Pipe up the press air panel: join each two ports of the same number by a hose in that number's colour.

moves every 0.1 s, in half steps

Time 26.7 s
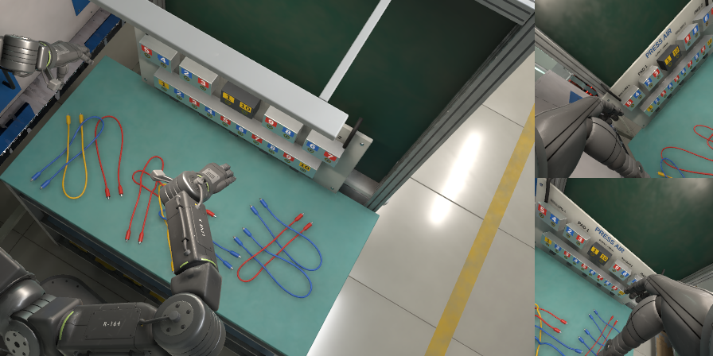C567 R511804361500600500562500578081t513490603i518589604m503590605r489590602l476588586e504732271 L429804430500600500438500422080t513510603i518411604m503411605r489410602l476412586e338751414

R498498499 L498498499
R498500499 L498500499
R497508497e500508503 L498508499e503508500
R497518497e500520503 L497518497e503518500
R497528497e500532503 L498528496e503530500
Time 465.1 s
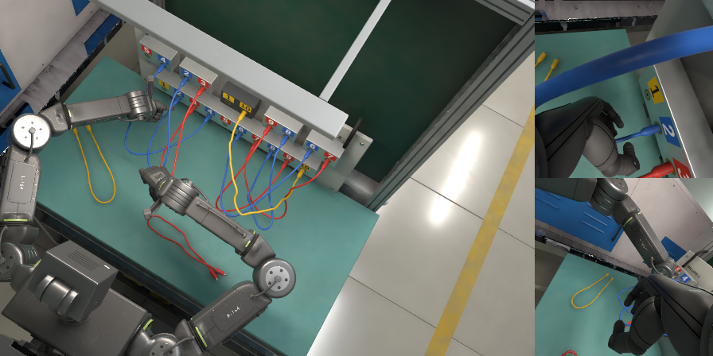C567 R473858377484599501446491584014t514521590i514558591m505537562r492534555l482533550e552833314 L480890454578558522562428470014t514479590i514442592m505463563r491466557l482467550e399828397

R487590502498460490500 L467452378455478488500e432464487
R487590502499460492500 L470452371449476489500
R487588502499460492500 L470454368445474488500r500500499
R487590502499460492500 L469456369441470487500
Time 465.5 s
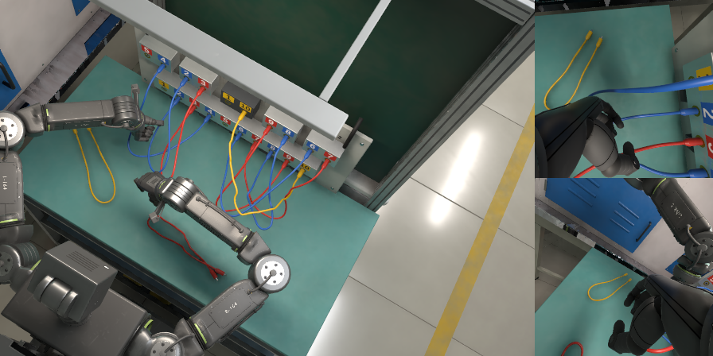C567 R471874378490599496427495568014t514521590i514558591m505537562r492534555l482533550e551841318 L474882433580558518559419499014t514479590i514442591m505463562r492466556l482467550e387822395

R487588502498460490500 L464458373435466484500
R489588501498460490500 L460460383430464483500
R487588500498458490500 L458464391428464483500e430514480
R489586501499458492500 L456466400426464482500e426520477
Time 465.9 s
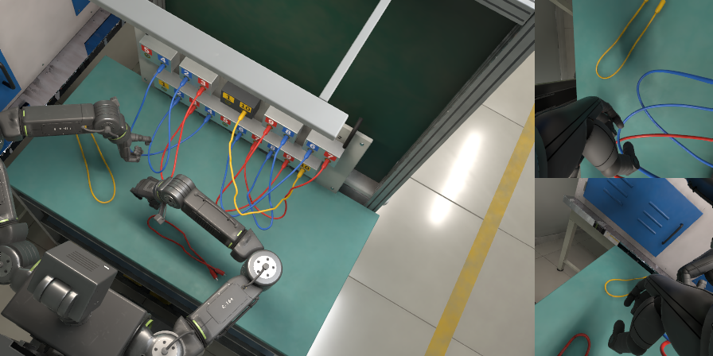C567 R469890378497600493413501549014t514521590i514558591m505537562r492534555l482533550e547850322 L467875413582556513547422542014t514479590i514442591m505463562r492466556l482467550e374823392

R489584501499458492500 L456468403427466481500
R492578501499458492500 L455468407429466479500
R493574499499458492500 L454468409429466479500
R496568499499460492500e464526524 L454468414426464479500
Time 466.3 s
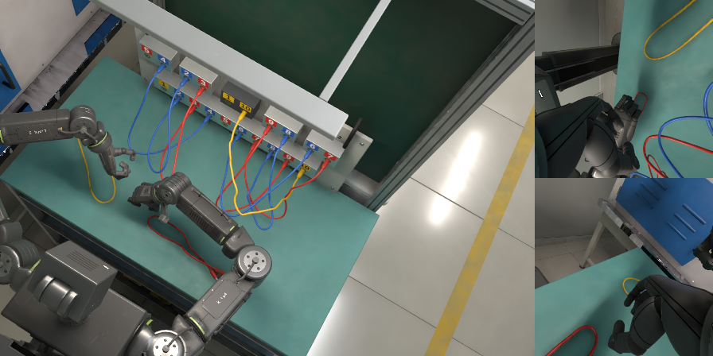C567 R468904379504600492403505525014t514521590i514558591m505537562r492534555l482533550e541857326 L459870397586551508526444578014t514479590i514442591m505463562r492466556l482467550e360828386

R497560497499460492500e467512524 L456468419426464479500
R500552497499464492500e471504522 L457470424427464481500
R500542497499470492500e472510518 L459472431432466482500
R500532497500476494500e476514513 L465478442442472485500
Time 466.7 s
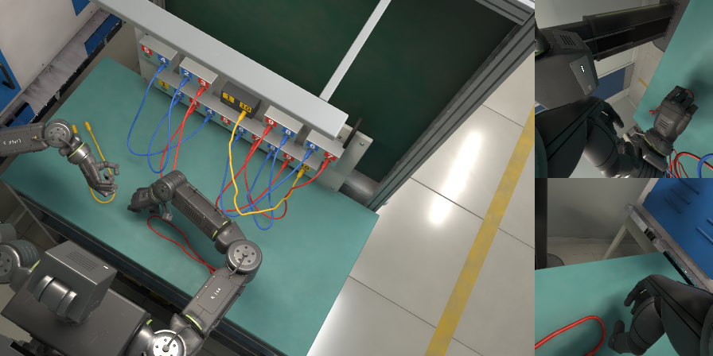C567 R467914379510599493401510503014t514521590i514558591m505537562r492534555l482533550e536860330 L452864384590544508502480598014t514479590i514442591m505463562r492466556l482467550e346836377

R500522497501482496500e481510510 L475482455455478488500
R501514498 L486490473474488494500
hold
hold
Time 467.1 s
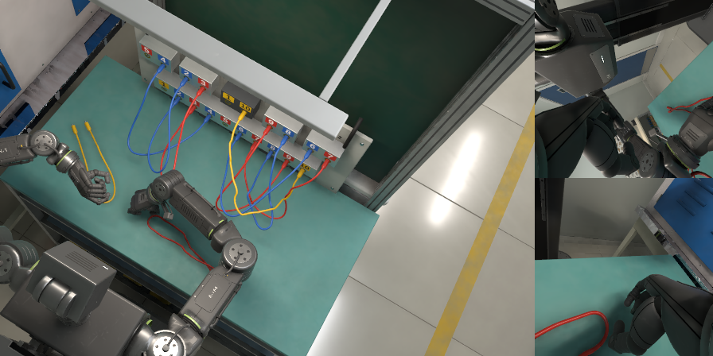C567 R467917379512599494401512495014t514521590i514558591m505537562r492534555l482533550e533861331 L448862378591541508491500600014t514479590i514442591m505463562r492466556l482467550e340839371

R501498498500500500500
R500498497
hold
hold
R503514487
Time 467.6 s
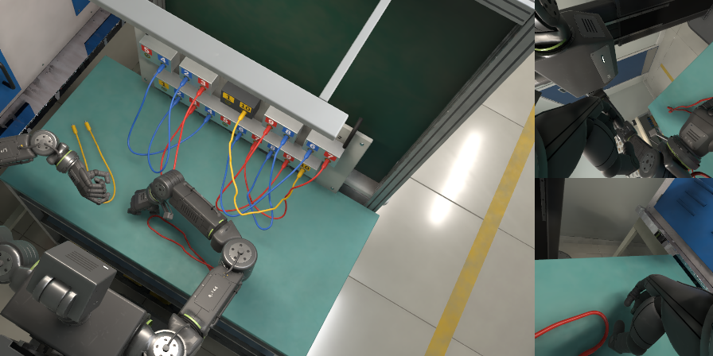C567 R467917379512599494401512495014t514521590i514558591m505537562r492534555l482533550e533861331 L448862379591541508492500600014t514479590i514442591m505463562r492466556l482467550e340839371

R507528480
R508540475
R505540478
R504538485
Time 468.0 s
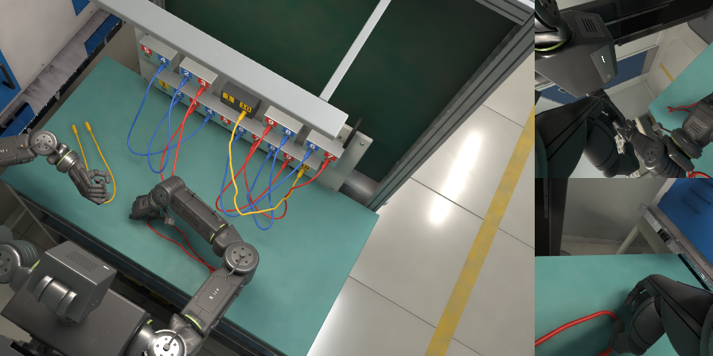C567 R468923376512599494401512495014t514521590i514558591m505537562r492534555l482533550e535864329 L448862379591541508492500600014t514479590i514442591m505463562r492466556l482467550e340839371

R502532491
R501520496
hold
hold
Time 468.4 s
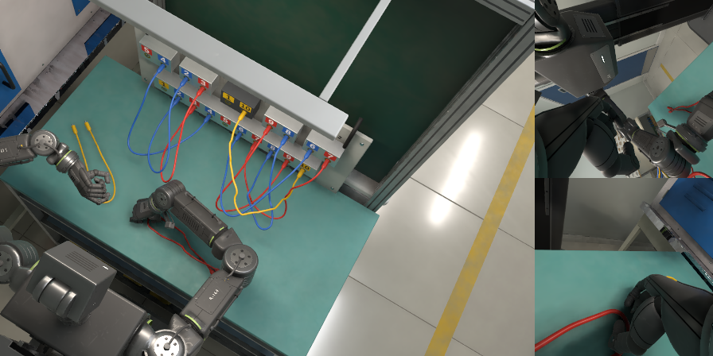C567 R468926375512599494401512495013t514521590i515557590m505537562r492534555l482533550e534866328 L448862378591541508492500600014t514479590i514442591m505463562r492466556l482467550e340839371

hold
Rt500505500i500497502
hold
hold
Rt500503500i500496501
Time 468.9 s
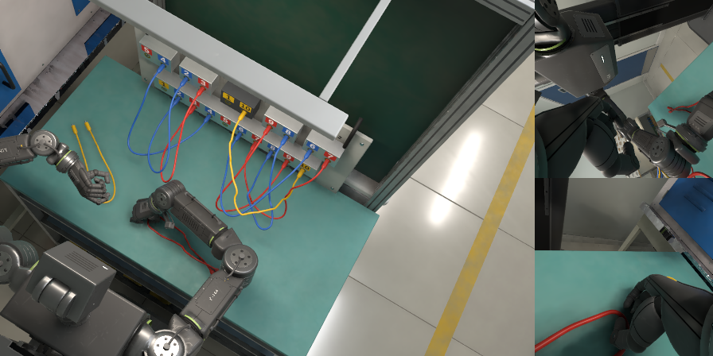C567 R468926375512599494401512495008t514525590i515554590m505537562r492534555l482533550e534866328 L448862378591541508492500600014t514479590i514442591m505463562r492466556l482467550e340839371

hold
Ri500497501
Rt500502500i500497502
Ri500497502
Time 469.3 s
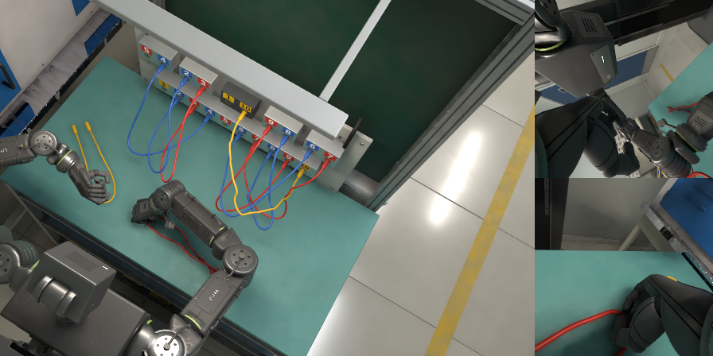C567 R468926375512599494401512495004t514527591i515550590m505537562r492534555l482533550e534866328 L448862378591541508492500600014t514479590i514442591m505463562r492466556l482467550e340839371

Rt500502500i500497502
Rt500503500i500497501
Rt500504500i500496501
Rt500504500
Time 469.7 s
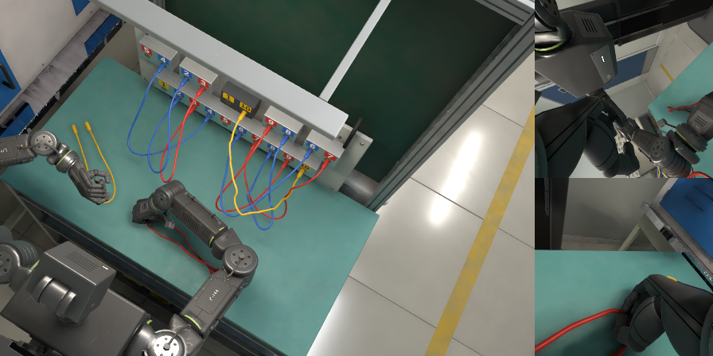C567 R468926375512599494401512495000t514530591i516546590m505536562r492534555l482533550e534866328 L448862378591541508492500600014t514479590i514442591m505463562r492466556l482467550e340839371

Rt500504500i500497501
Rt500505499i500496500
Rt500503499i500498500
Rt501507496i501495497m500500499
Rt502512493i502490494m500500497r500500498l500500498
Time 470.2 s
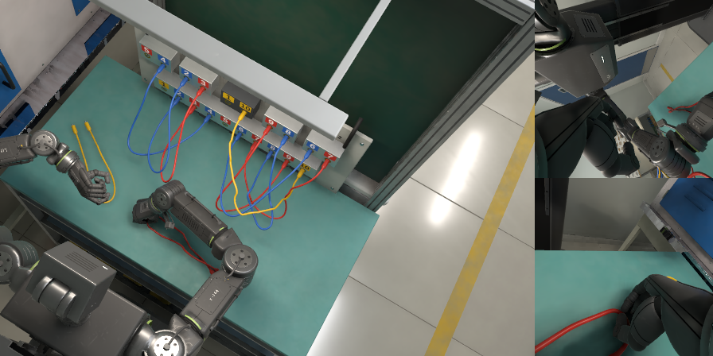C567 R468926375512599494401512495000t514531591i516545591m505536562r492534555l482533550e534866328 L448862378591541508492500600014t514479590i514442591m505463562r492466556l482467550e340839371

Rt503517489i503486491
Rm500500497r500500498
Rm500500497r500500498l501500498
Rr500500498
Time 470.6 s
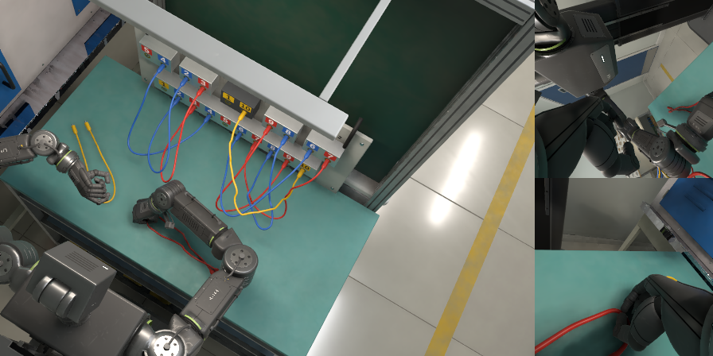C567 R468926375512599494401512495000t514531591i516545591m505537558r492534552l483533547e534866328 L448862378591541508492500600014t514479590i514442591m505463562r492466556l482467550e340839371

Rm500500497r500500498l501500498
Rr500500498l500500498
Rm500500498r500500498
Rm500500498r500500498l500500498
Rr500500498l500501498
R503492497m500501498
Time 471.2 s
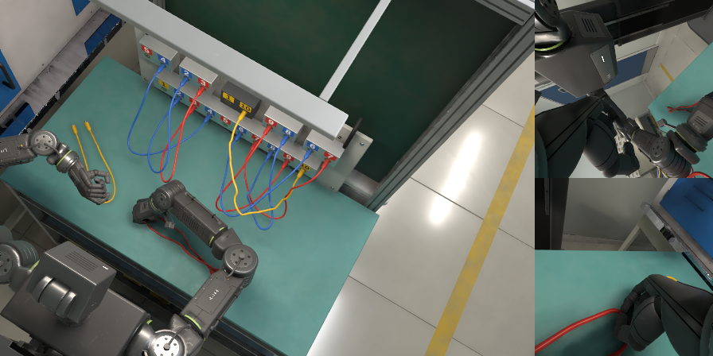C567 R468926375512599494401512495000t514531591i516545591m505537554r492534549l482533544e534866328 L448862378591541508492500600014t514479590i514442591m505463562r492466556l482467550e340839371

R503472497r500501499
R507442495504506508500l500501499e525474492
R511410491507516519500r499501499e550468472
R519386484511528533500r499501499e572472446
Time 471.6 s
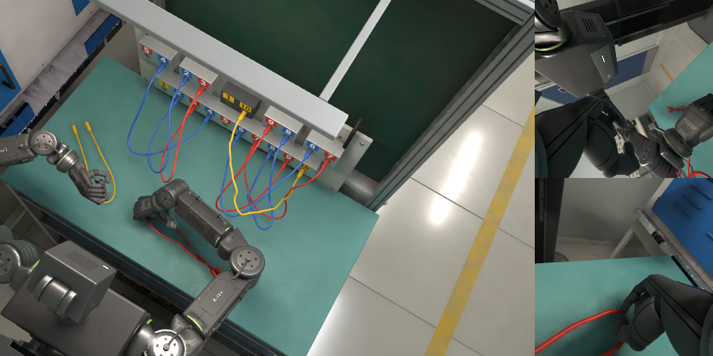C567 R469916375506600496400506501000t514531591i516545591m505538553r492535548l482535543e538863326 L448862379591541508492500600014t514479590i514442591m505463562r492466556l482467550e340840371

R522368480515536544500l500501500e584480422
R526358478518540550500r500501499e584484409
R529354478519540552500e576490404
R531352479518540550500e565486408
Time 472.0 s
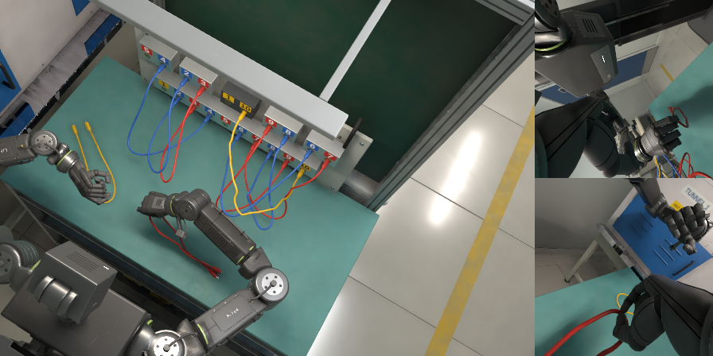C567 R472892372478597508405477522000t514531591i516545591m505538553r492536547l482535543e552859312 L448862378591541508492500600014t514479590i514442591m505463562r492466556l482467550e340840371

R531352482517538548500e554482414
R530354486515534544500e543476427
R532354490515530541500
R531354495513526537500
